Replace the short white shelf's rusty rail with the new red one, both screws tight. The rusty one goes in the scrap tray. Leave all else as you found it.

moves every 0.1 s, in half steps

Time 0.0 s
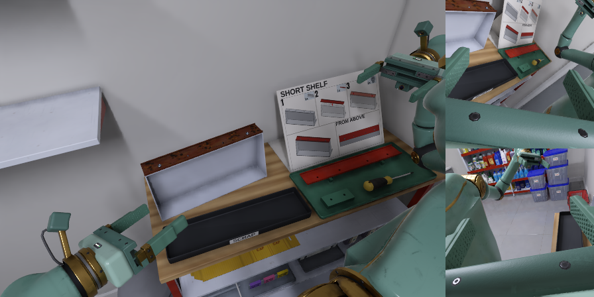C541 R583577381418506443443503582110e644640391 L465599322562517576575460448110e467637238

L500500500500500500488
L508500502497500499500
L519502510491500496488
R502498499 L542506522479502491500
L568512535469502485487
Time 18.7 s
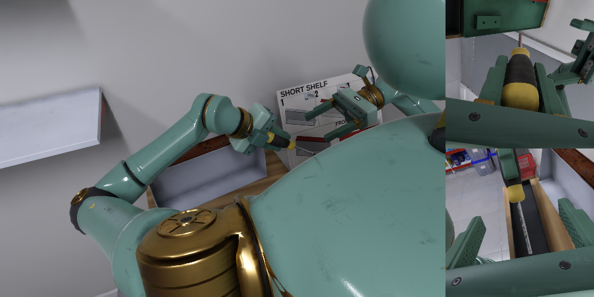C541 R553605384410537477476501597098e644619351 L529607377575562525559421519029e433599324

R601510537506518458500e574432502 L471450502513512511500
R607516539507518455512e571428497 L473458517522524522500
R604518538508518457500e565428493 L476472539534542536500
R594514537507518459500e553432493 L481484556545560548500
R570510527506512469500 L482490567551574554500
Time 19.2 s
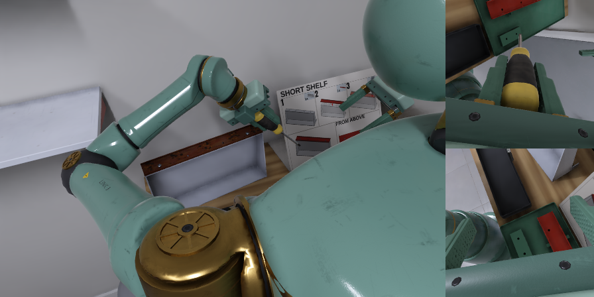C541 R579608394428570493492501600110e662600350 L522599386562576519578444472029e433583333

R545506516504508479500 L483490572550582557500
R524504507 L481490573546590557500
L481488573538594556500
L482488574531598551500
L482488574523602549500
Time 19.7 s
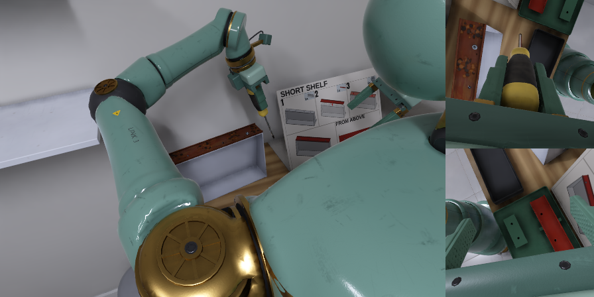C541 R584609396433574496494500600110e666596349 L516596406530595508535497406029e450557348

L481490573516602546500
L481490568510598543500
L486490556505582534500
L489492543500562525500
L493498524499538514500
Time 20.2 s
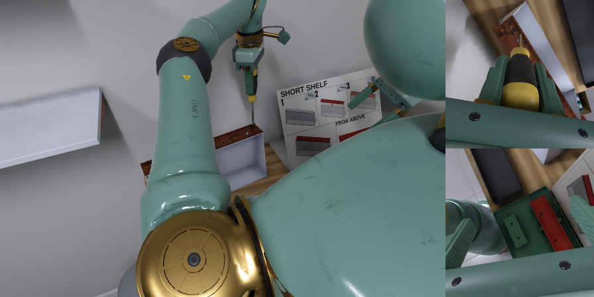C541 R584609396433574496494500600110e666596349 L512593421502600500462501407029e480545355

L496500509499518507500
L497502502
L498500501501502502500
L500500500
hold
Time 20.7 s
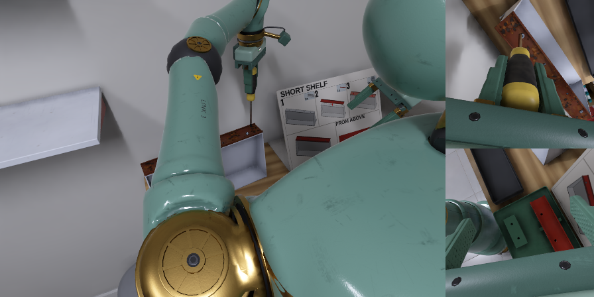C541 R584609396433574496494500600110e666596349 L512593422500600500458500409029e484545356

hold
hold
L499500498
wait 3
L493506499499478498500
L486512499499454498500
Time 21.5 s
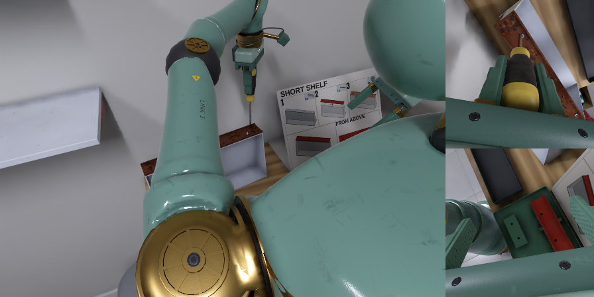C541 R584609396433574496494500600110e666596349 L511595422500600500468500405029e483546356

L486512499500444500500
L488510500498444501500
L493506499498444501500
L496504497500450500500
L497500499500468500500
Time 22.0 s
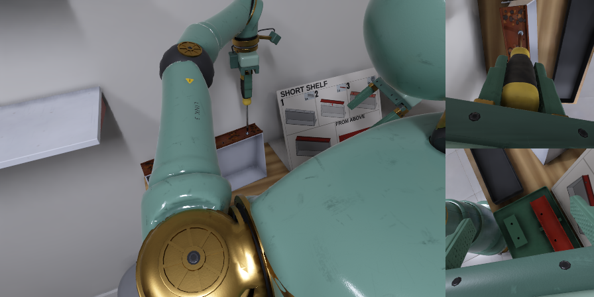C541 R584609396433574496494500600110e666596349 L508597422500600500516500401029e480547356

hold
hold
hold
hold
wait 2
L501498497
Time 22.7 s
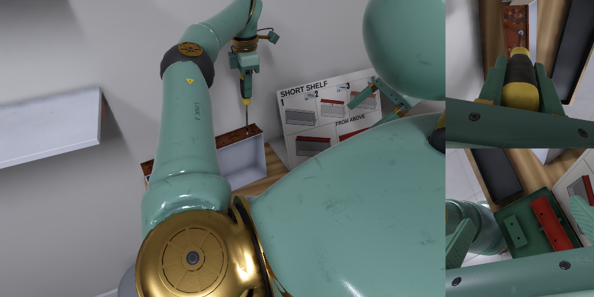C541 R584609396433574496494500600110e666596349 L508597422500600500518500402029e481547356

hold
hold
hold
L501502497
L501506497
L499508498
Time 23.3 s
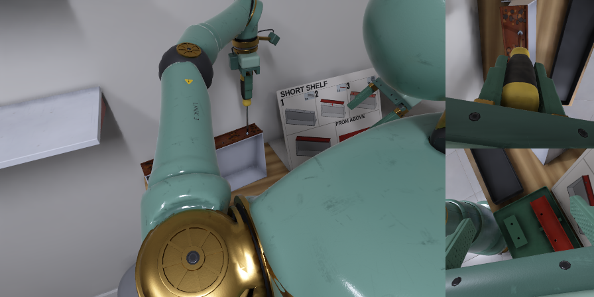C541 R584609396433574496494500600110e666596349 L508598422500600500518500402029e480547356

L499510498
L499510498
L500510500
hold
R500500500499500498500
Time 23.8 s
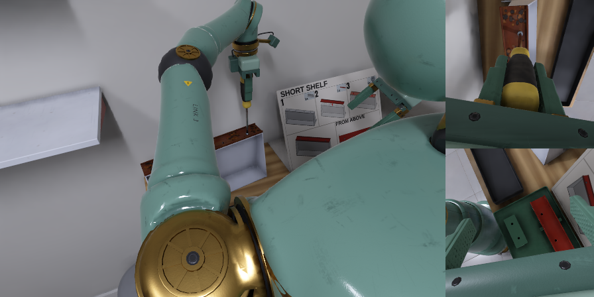C541 R584609395433574496494500600110e666596349 L508599422500600500518500402029e480548356

L500508500
hold
L500508500500496500500
L500506500500474500500
L500506500500448500500
